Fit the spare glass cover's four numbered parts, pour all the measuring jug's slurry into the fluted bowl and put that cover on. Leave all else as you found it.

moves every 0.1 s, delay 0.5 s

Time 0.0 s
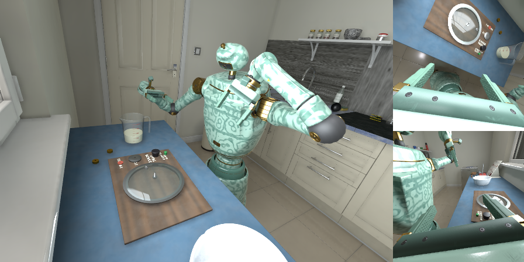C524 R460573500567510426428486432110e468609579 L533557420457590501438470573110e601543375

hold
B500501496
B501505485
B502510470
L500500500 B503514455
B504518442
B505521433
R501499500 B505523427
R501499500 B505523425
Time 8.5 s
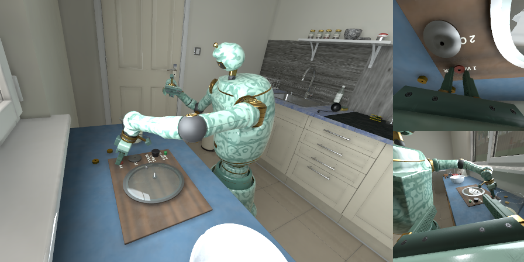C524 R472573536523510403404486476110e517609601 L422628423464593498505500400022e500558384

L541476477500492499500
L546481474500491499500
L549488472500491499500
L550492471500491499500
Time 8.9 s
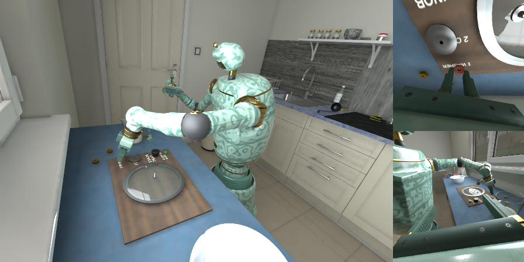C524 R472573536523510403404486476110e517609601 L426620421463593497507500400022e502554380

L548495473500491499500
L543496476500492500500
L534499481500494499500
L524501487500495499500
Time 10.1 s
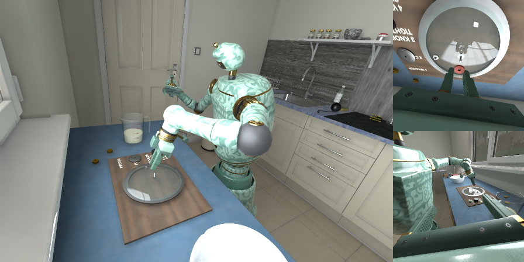C524 R472573536523510403404486476110e517609601 L465610396466593488533500405022e539549356

L502506501
L502509501
L502510501
L501509500
L501507500
L500507500
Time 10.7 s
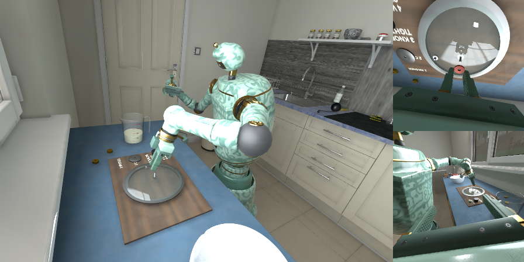C524 R472573536523510403404486476110e517609601 L465611396466593488533500405022e539549356

L500508500
L500510500
L501510500
L501507500
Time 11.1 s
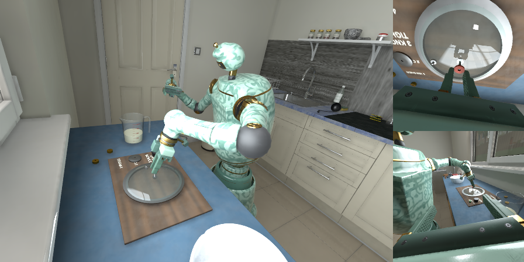C524 R472573536523510403404486476110e517609601 L466615397466593488533500405022e539551356

L500504500
hold
L500500500500500500514
hold
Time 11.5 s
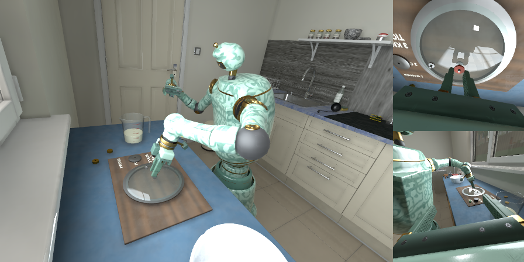C524 R472573536523510403404486476110e517609601 L466619396466593488533500405022e538552356

hold
hold
hold
hold
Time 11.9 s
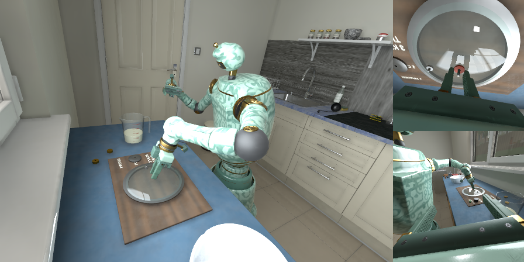C524 R472573536523510403404486476110e517609601 L466621396466593489533500405022e538553356

L501495500
L500490501
L498484504
L494481509500502500500
L486483517500505500500
L478489525500508499540
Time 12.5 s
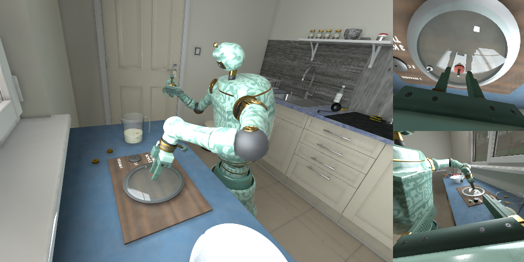C524 R472573536523510403404486476110e517609601 L466621396466593489533500405036e538553356

L470497534500510499500
L466503540500511499500
L463506542500512500500
L463506542500513500500
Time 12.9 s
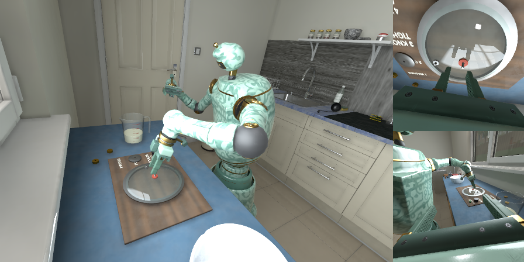C524 R472573536523510403404486476110e517609601 L464614399465593489531500405036e537551357

L466507540500512500500
L470507536500510500500
L477507528500508501500
L484506519501506501500
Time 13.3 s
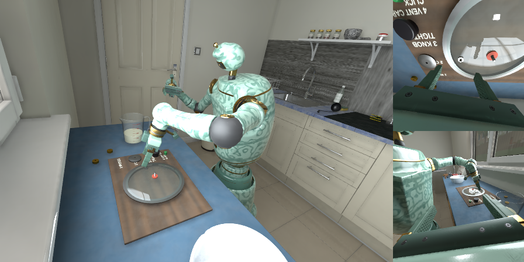C524 R472573536523510403404486476110e517609601 L451614414466594494517500401076e522549364

L492505509
L497504503
hold
hold
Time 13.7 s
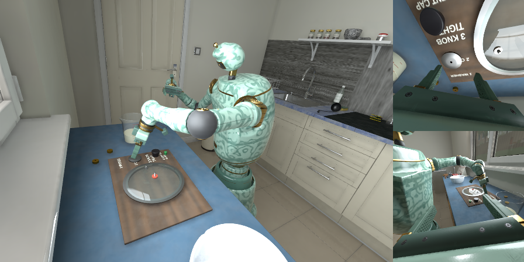C524 R472573536523510403404486476110e517609601 L438617431466594499501499400076e506550376

hold
hold
hold
L500504500
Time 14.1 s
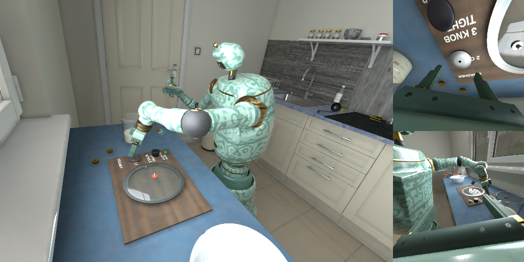C524 R472573536523510403404486476110e517609601 L435619434465594501497500400076e502552381

L500508500
L500514500
L500517500
L501517500
L500512500
L500507500
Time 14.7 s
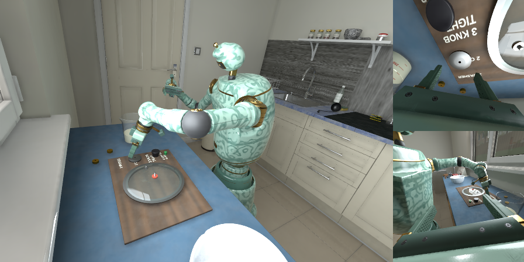C524 R472573536523510403404486476110e517609601 L435620434465594501497500400076e502553381

L501504500
hold
hold
hold
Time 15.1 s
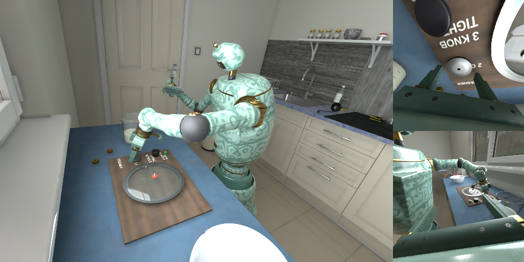C524 R472573536523510403404486476110e517609601 L435627434465594501497500400076e502556381

L501500500500500500460
L501500500500500500460
L500500501500500500460
L500500501500500500490
L500500500500500500490
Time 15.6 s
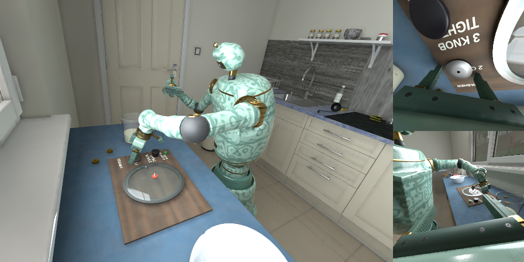C524 R472573536523510403404486476110e517609601 L435628434465594501497500400076e501557381

L501500500500500500490
hold
hold
hold
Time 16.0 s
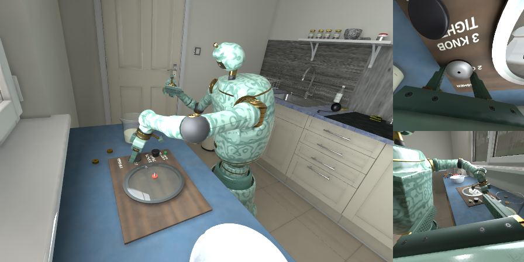C524 R472573536523510403404486476110e517609601 L435628434465594501497499400058e501557381

hold
L501496500
L501491499
L504482495500499500500
L510474489501497500500
L516467481500495500500
L522465475500493500500
L527468469500491500500
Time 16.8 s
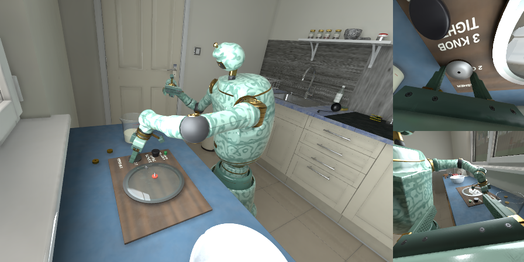C524 R472573536523510403404486476110e517609601 L435628434465594500497499400058e501557381

L531474464500489499500
L535482459500488499500
L537488457500488499500
L535492459500488500500
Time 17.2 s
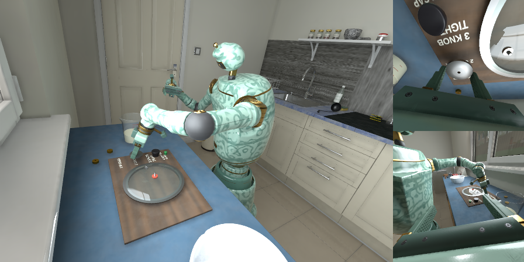C524 R472573536523510403404486476110e517609601 L439618430465594499501500400058e506551377

L532494463500489500500
L525498471499491499500
L518501480499494499500
L509503489
